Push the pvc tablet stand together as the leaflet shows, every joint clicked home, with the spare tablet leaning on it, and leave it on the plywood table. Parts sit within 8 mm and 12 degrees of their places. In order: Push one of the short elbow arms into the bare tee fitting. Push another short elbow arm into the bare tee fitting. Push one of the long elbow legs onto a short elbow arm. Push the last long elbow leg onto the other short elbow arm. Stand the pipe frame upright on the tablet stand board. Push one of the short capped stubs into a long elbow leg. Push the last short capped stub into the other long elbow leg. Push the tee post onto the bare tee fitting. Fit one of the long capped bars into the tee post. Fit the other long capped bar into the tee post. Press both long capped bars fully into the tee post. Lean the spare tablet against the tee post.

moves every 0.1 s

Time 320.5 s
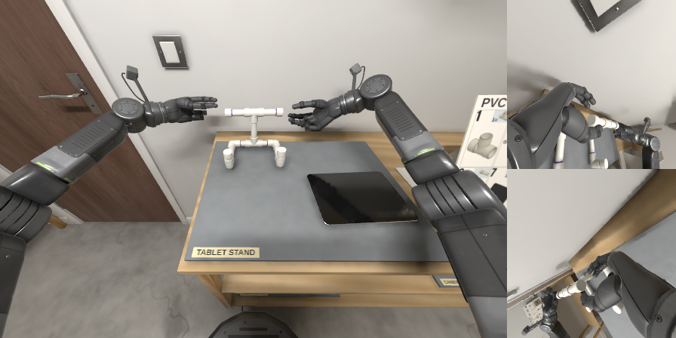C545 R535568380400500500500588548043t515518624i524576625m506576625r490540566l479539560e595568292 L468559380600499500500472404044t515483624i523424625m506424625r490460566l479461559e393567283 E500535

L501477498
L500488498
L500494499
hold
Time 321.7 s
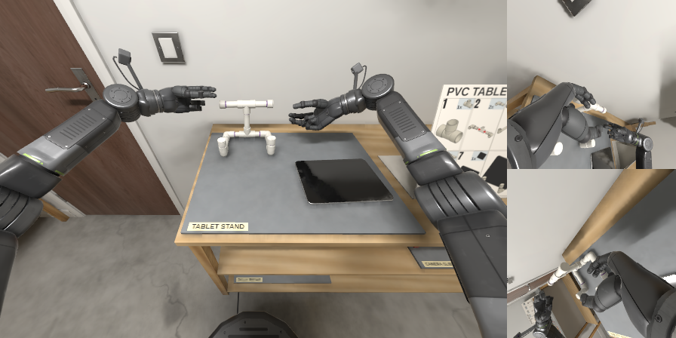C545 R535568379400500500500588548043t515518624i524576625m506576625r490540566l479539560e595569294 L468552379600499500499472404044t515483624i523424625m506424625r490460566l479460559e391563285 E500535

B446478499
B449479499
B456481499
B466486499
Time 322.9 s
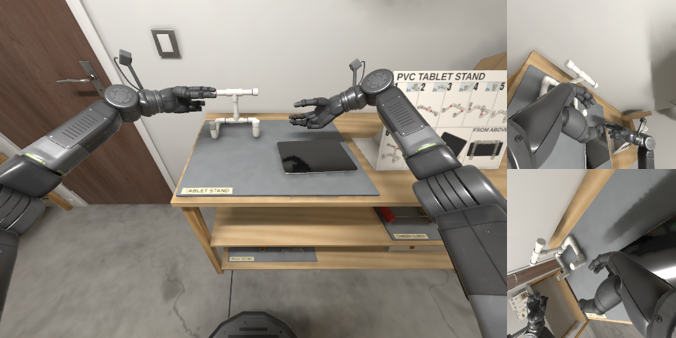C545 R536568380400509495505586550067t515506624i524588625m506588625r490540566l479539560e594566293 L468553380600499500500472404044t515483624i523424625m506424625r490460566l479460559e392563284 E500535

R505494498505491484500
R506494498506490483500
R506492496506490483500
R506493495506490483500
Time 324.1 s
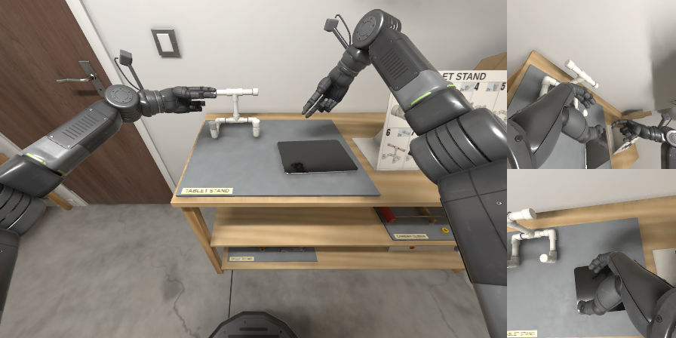C545 R544564376436571470531559575070t515504624i524589625m506589625r490540566l479539560e581543298 L468553379600499500500472404044t515483624i523424625m506424625r490460566l479460559e393563283 E500535

R506495495505490482500
R508497495506490482500
R513501494506490483500
R519505494506490483500e512497496
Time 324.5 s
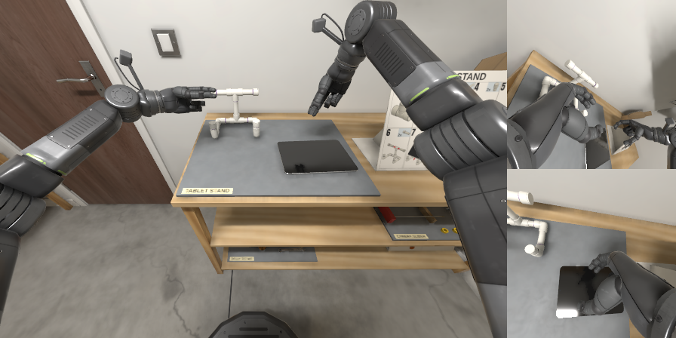C545 R549564374462587469532543584070t515504624i524589625m506589625r490540566l479539560e581540297 L468553379600499500500472404044t515483624i523424625m506424625r490460566l479460559e393563283 E500535

R523508494505490483500
R526509494506490483500
R526511495506490483500
R526511495506490483500
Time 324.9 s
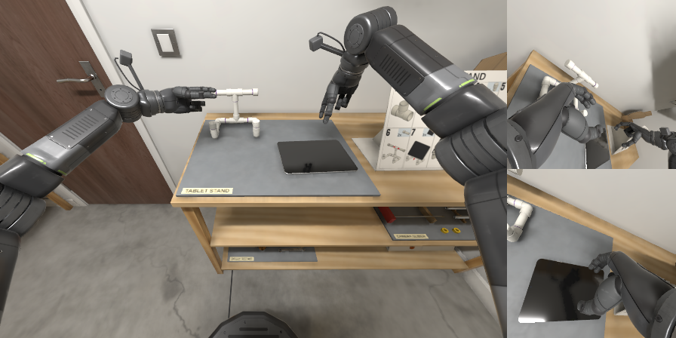C545 R560569373489596473529529591070t515504624i524589625m506589625r490540566l479539560e588540295 L468553379600499500500472404044t515483624i523424625m506424625r490460566l479460559e393563283 E500535

R526511494505490483500
R526511494505491483500
R526512494505491483500
R525512494506490483500
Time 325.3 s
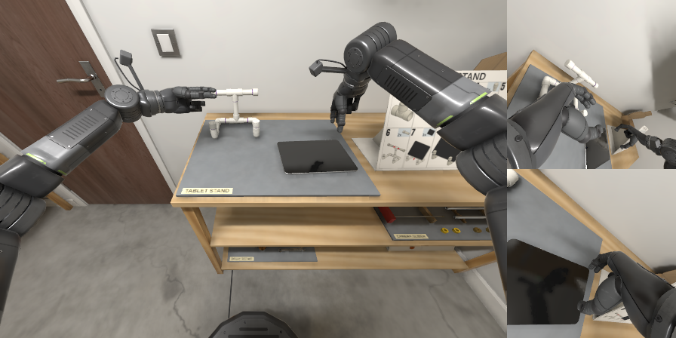C545 R571574371515597480522516596070t515504624i524589625m506589625r490540566l479539560e596542291 L468553380600499500500472404044t515483624i523424625m506424625r490460566l479460559e393563283 E500535

R525512494506490483500
R526512494506490483500
R526511493505490483500e520504487
R526512493505490483500e519503487
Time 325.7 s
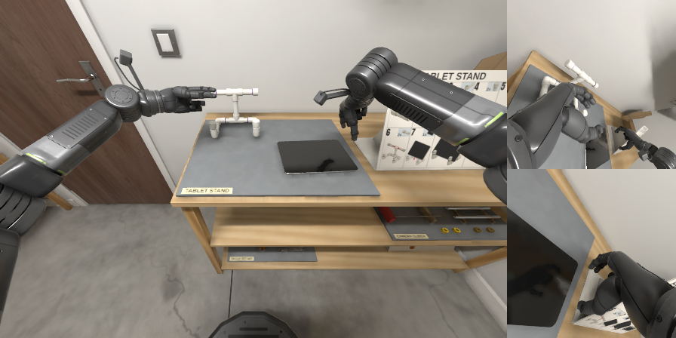C545 R582579369539592492510505599070t515504624i524589625m506589625r490540566l479539560e605545286 L468553379600499500500472404044t515483624i523424625m506424625r490460566l479460559e393563283 E500535

R524511494505491484500
R522510495505492485500
R517508495504494489500
R511505496502495493500
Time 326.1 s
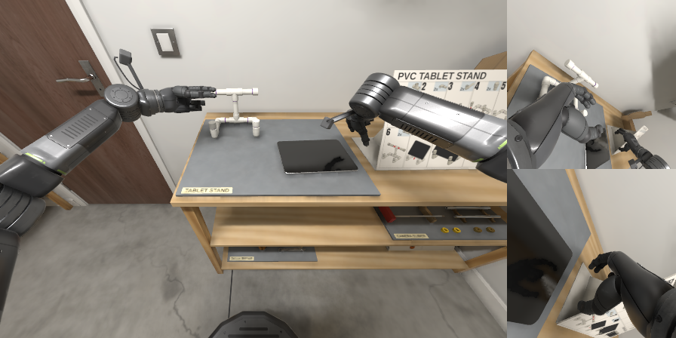C545 R590582368555584501501498600070t515504624i524589625m506589625r490540566l479539560e612547281 L468553379600499500500472404044t515483624i523424625m506424625r490460566l479460559e393563283 E500535

R506502498
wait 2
L500499499
hold
R500501498
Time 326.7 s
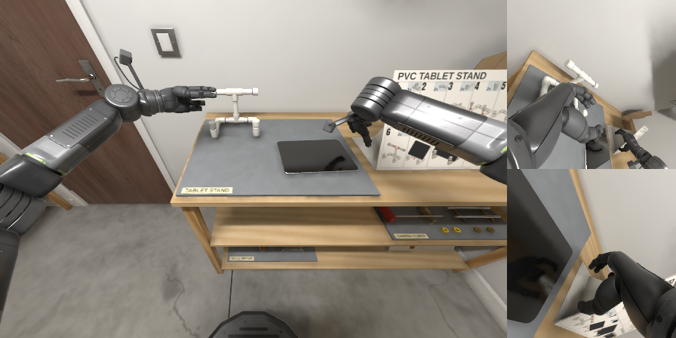C545 R592583368557582503498498600070t515504624i524589625m506589625r490540566l479539560e613547280 L468553379600499500500472404044t515483624i523424625m506424625r490460566l479460559e393563283 E500535

R500506498
R501513498
R501520498
R501523497501500499500
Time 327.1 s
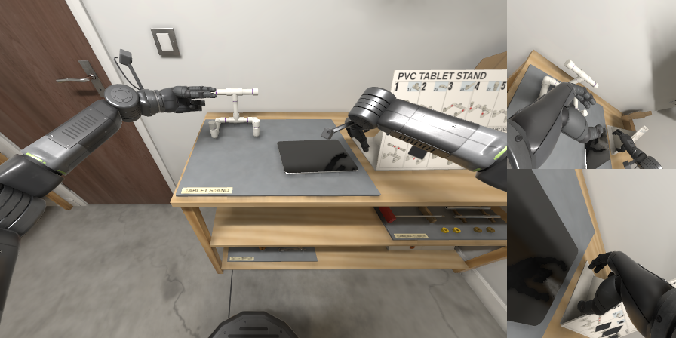C545 R592589368557582503499498600070t515504624i524589625m506589625r490540566l479539560e614549279 L468553379600499500500472404044t515483624i523424625m506424625r490460566l479460559e393563283 E500535

R501524497
R501520498
R501516498500501500500e499504501
R498511498
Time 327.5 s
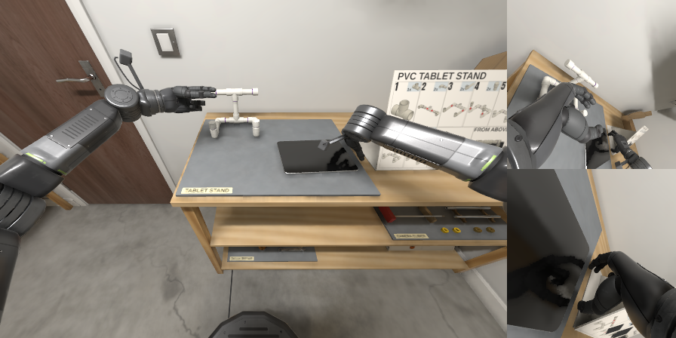C545 R592597367558582503499497600070t515504624i524589625m506589625r490540566l479539560e614553279 L468553379600499500500472404044t515483624i523424625m506424625r490460566l479460559e393563283 E500535

R495506499
R491503499
R488501498
R483500498
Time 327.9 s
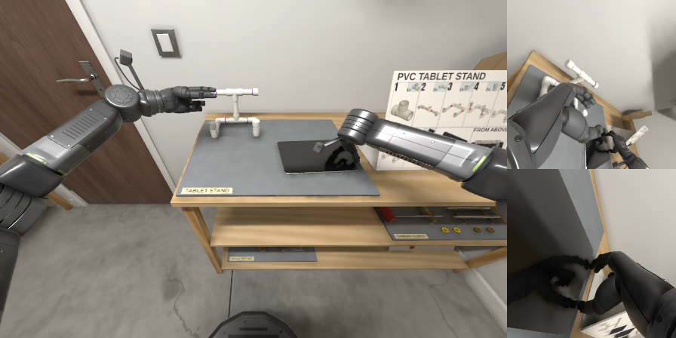C545 R589599367558582503500497600070t515504624i523589625m506589625r490540566l479539560e613553280 L468553380600499500500472404044t515483624i523424625m506424625r490460566l479460559e393563284 E500535

R479500498
R476499498i501500500
R475499497
R475499497i502500500
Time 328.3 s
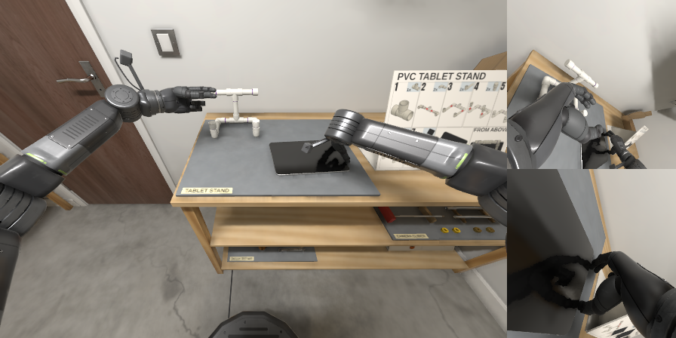C545 R580599366558582503499497600070t515504624i523589625m506589625r490540566l479539560e609554284 L468553380600499500500472404044t515483624i523424625m506424625r490460566l479460559e393563283 E500535

R475499498
R476499498t500500501e485497511
R476499498
R476499497
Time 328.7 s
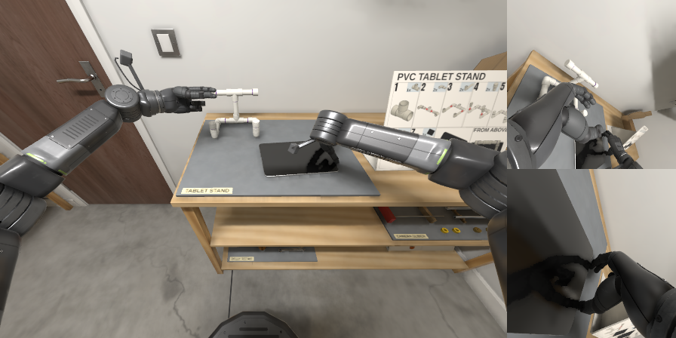C545 R570599366558582503499497600070t514504625i524589625m506589625r490540566l479539560e604553288 L468553380600499500500472404044t515483624i523424625m506424625r490460566l479460559e393563284 E500535

R475499497t501500500
R475499498
R476499498
R477499498i501500501
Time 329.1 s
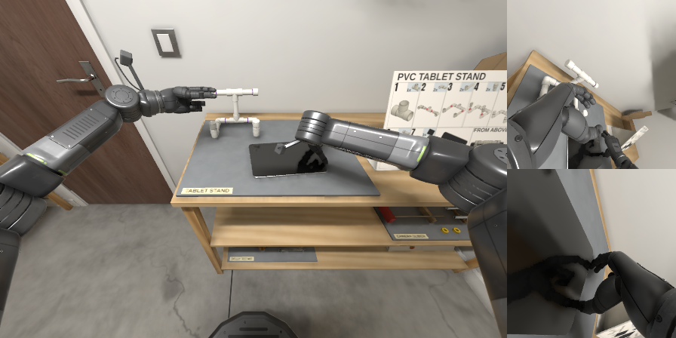C545 R561598365558582503499497600070t514504625i524589625m506589625r490540566l479539560e598554292 L468553380600499500500472404044t515483624i523424625m506424625r490460566l479460559e393563283 E500535

R476499497
R476499497e482498509
R476499498i501501500e481497509
R476499498t501505500i500499500m500498500r500500499l500500499
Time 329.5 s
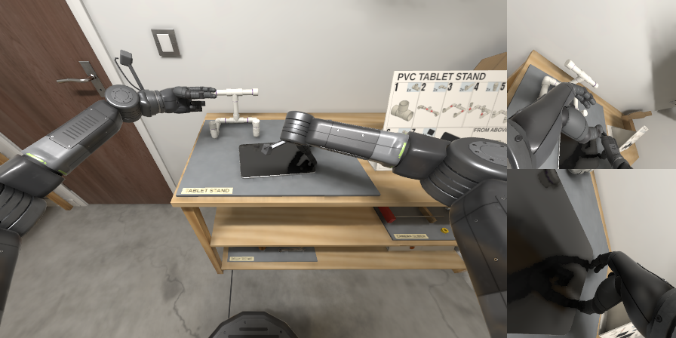C545 R552598365558582503499497600070t515504625i524590626m506589625r490540566l479539560e591553295 L468553380600499500500472404044t515483624i523424625m506424625r490460566l479460559e393563283 E500535

R476499498t501510500i500497500m500495500r500500497l500500497
R476499497t501511500i500495500m500495500
R476499497t501506500m500498500r500500497l501500497
R477499498t500499500i500498500m500501500r500500497
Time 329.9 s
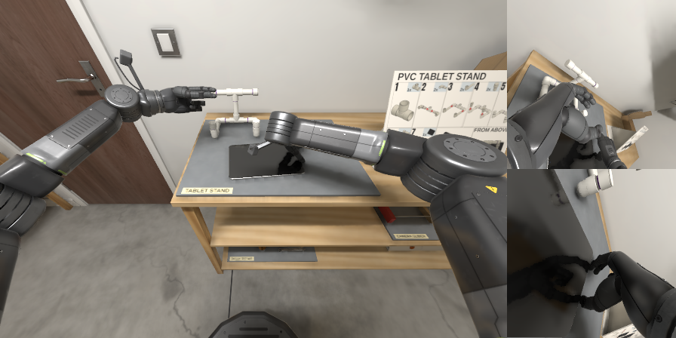C545 R541598364558582503499497600057t515514625i523586626m506584625r490540562l479539556e584553298 L468553380600499500500472404044t515483624i523424625m506424625r490460566l479460559e393563283 E500535

R478498498t500496500m500502500l500501498
R484493498t500495500i500501499m500503500r500501498
R492485498t500495500
R501477499i500502500r500501501l500500501e500487499
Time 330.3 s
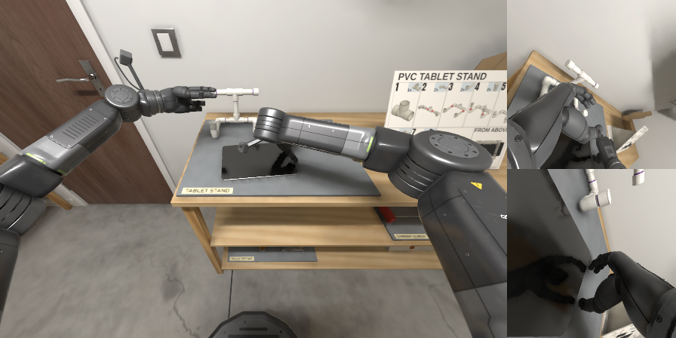C545 R536595364558582503499497600064t515508625i523587625m506587625r490541560l479540555e578553300 L468553379600499500500472404044t515483624i523424625m506424625r490460566l479460559e393563283 E500535

R506474499t500495500i500503500m500502500r500500504l500500503e503485498
R507476499l500500503
R506481500r500501503
R504488500r500500502l500500502
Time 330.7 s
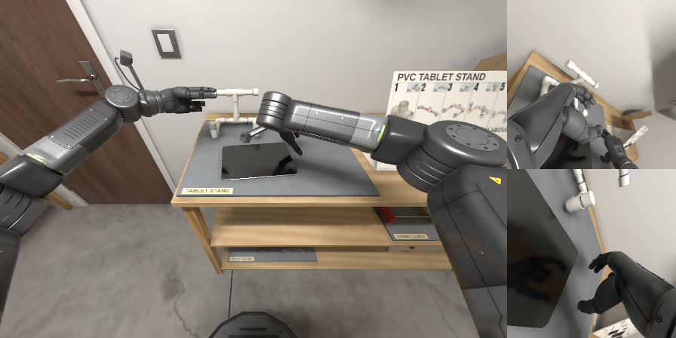C545 R538587364558582503499497600070t515504625i523590625m507589625r490541564l478540558e579548299 L468553380600499500500472404044t515483624i523424625m506424625r490460566l479460559e393563283 E500535

hold
R501497499r500499501
Rl501499501
Rr500500501
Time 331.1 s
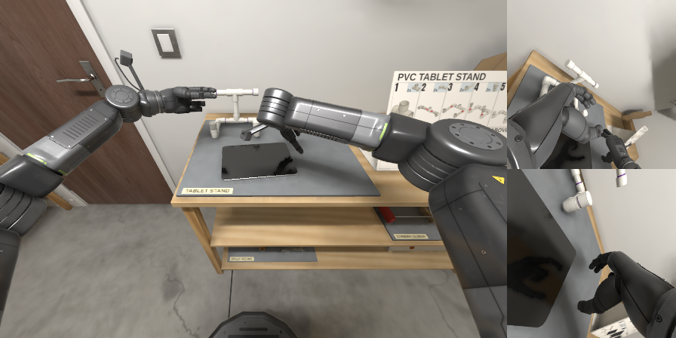C545 R538586364558582503499497600070t515504625i523590625m507589625r490540566l478540559e580547299 L468553380600499500500472404044t515483624i523424625m506424625r490460566l479460559e393563283 E500535

hold
Lt500503501i500496501m500504498
Lt500512502i497486502m499520487
Lt500522500i495477500m499527472
Lt500523498i494478498m500525459
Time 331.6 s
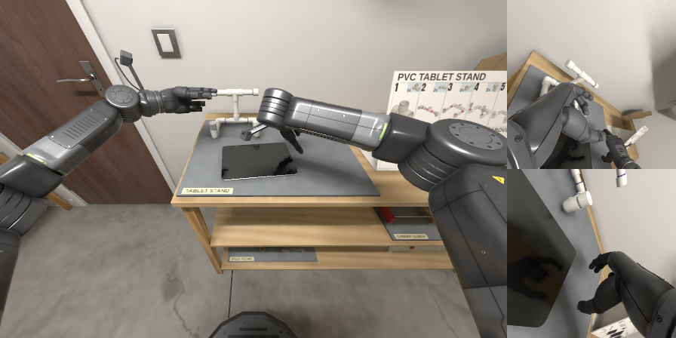C545 R538586364558582503499497600070t515504625i523590625m507589625r490540566l479539560e580547299 L468553380600499500500472404058t515499625i520404627m505449603r490460566l479460559e393563283 E500535

Lt500517497i494485496m501512466
Lt500509498i496494498m501504483
Lm501501493
Lm500500496
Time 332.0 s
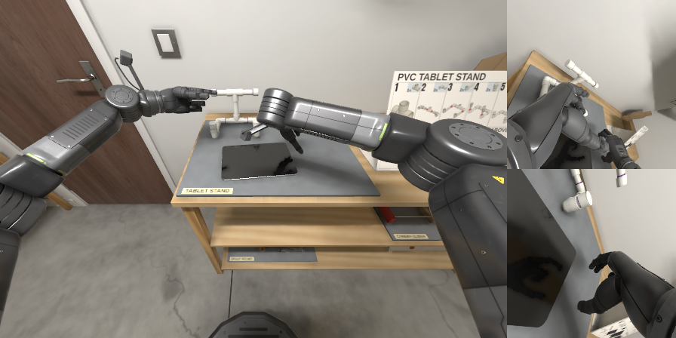C545 R538586364558582503499497600070t515504625i523590625m507589625r490540566l479539560e580547299 L468553380600499500500472404071t515512623i515394624m506457576r490460566l479460559e393563283 E500535

Lm500500497
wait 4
Rt500499500i500501501m500498500
Rt501495500i498506501m499482494
Rt501489500i495511500m498463478
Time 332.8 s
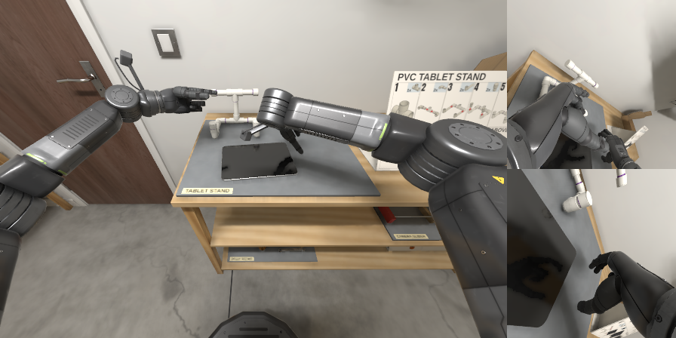C545 R538586364558582503499497600070t515503625i523592626m506583624r490540566l479539560e580547299 L468553380600499500500472404071t515512623i515395624m506456574r490460566l479460559e393563283 E500535

Rt500486499i493512498m499462460
Rt500489498i494509497m501476459
hold
Ri499502499
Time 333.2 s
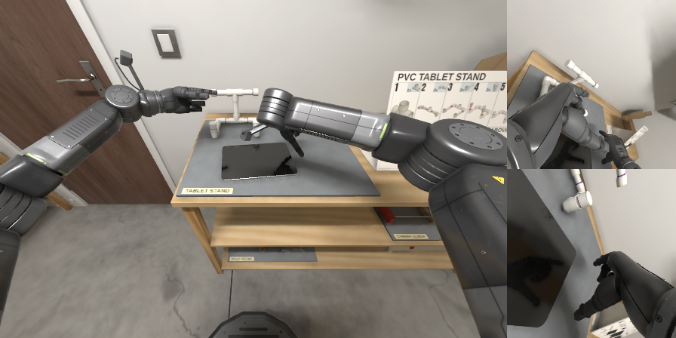C545 R538586364558582503499497600071t515488623i515605624m506544578r490540566l479539560e580547299 L468553380600499500500472404071t515512623i515395624m506456574r490460566l479460559e393563283 E500535

Rm501499497
hold
Rm500500499
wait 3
B503500500
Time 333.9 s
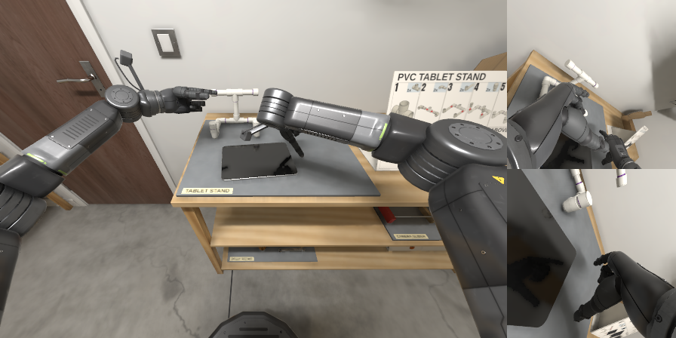C545 R538586364558582503499497600072t515488623i515606623m506544575r490540566l479539560e580547299 L468553380600499500500472404071t515512623i515395624m506456574r490460566l479460559e393563283 E500535

B513499501
B525498503
B532498503
B531498503
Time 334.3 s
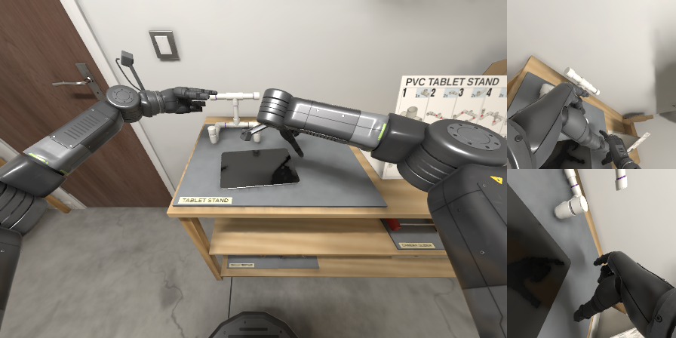C545 R538586365558582503499497600072t515488623i515606623m506544575r490540566l479539560e579547297 L468554380600499500500471404071t515512623i515395624m506456574r490460566l479460559e393564282 E500535

B521499502
hold
hold
hold
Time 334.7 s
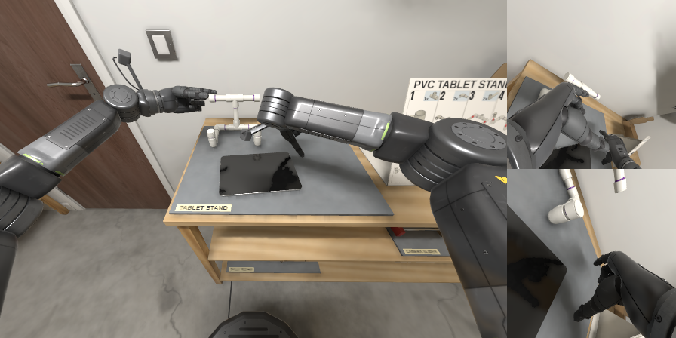C545 R538585363558582503499496600072t515488623i515606623m506544575r490540566l479539560e580547299 L468552379600499500499472404071t515512623i515395624m506456574r490460566l479460559e392563283 E500535

hold
hold
hold
hold
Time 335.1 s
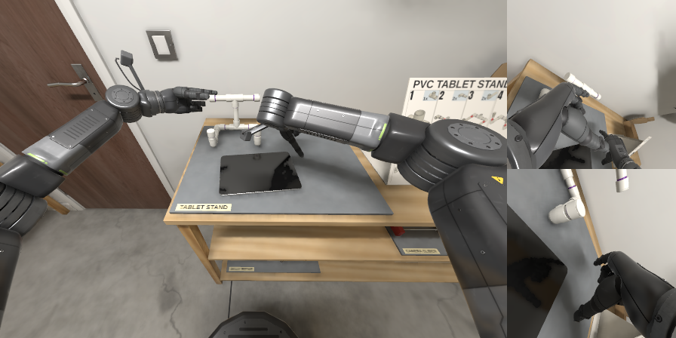C545 R538586364558582503499497600072t515488623i515606623m506544575r490540566l479539560e579547299 L468553380600499500499471404071t515512623i515395624m506456574r490460566l479460559e393563283 E500535

hold
hold
hold
hold
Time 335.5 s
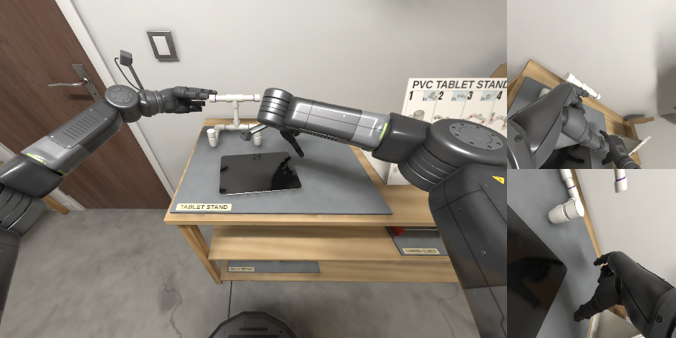C545 R538586364558582503499497600072t515488623i515606623m506544575r490540566l479539560e580547299 L468553380600499500500472404071t515512623i515395624m506456574r490460566l479460559e393563283 E500535

hold
hold
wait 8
Rt500503501i500498501 Lt500498501
R501499498500498501500t500511501i500487502 L501499497502501501500t500488502i500506502
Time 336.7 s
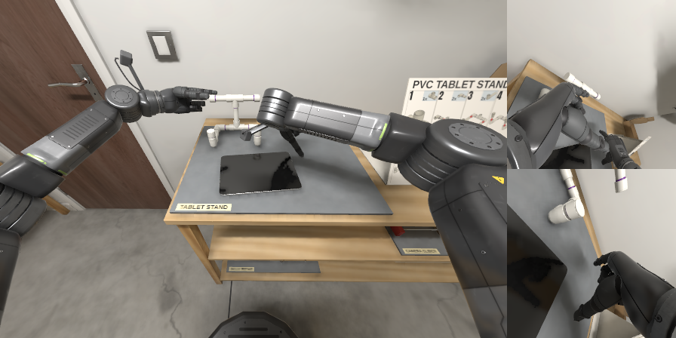C545 R538586364558582503499497600070t515489623i515604624m506544575r490540566l479539560e580547299 L468553380600499500500472404070t515511623i515395624m506456574r490460566l479460559e393563283 E500535

R501499497499495502500t500515501i500482497 L501501496504503503500t500485501i500511502
R501500496498491503500t500513499i500485495 L502503494508506505500t500487498i500512501
R500500495497487505500t500510493i500489487 L504505492511509507500t500491493i500511496
R500501495496484506500t500511487i501489486 L504506490513511509500t500490487i500509491
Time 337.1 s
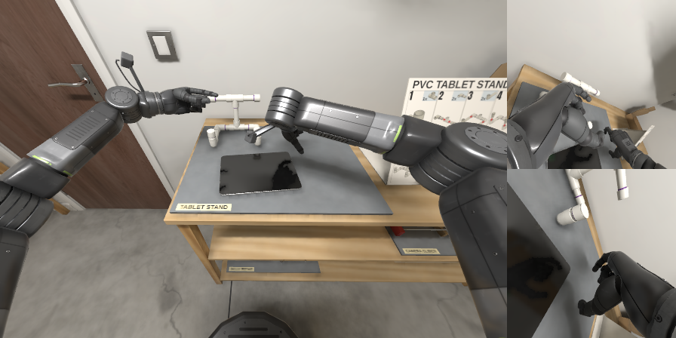C545 R538586363553585508485500599040t516507620i515582615m506544575r490540566l479539560e584548298 L469555377599507491492483402044t515493620i515412623m506456574r490460566l479460559e394566284 E500535

R501500494496482507500t500510484i501490489 L504506489514511510500t501490485i501511484
R501501494496482507500t500509489i500497496 L504507489515511510500t501490489i501511486
R501501494496482507500t500505494i500498499 L504507489515511510500t501495494i501504492
R500502494496482507500t500503498 L504506489514512510500t500497498i500503497
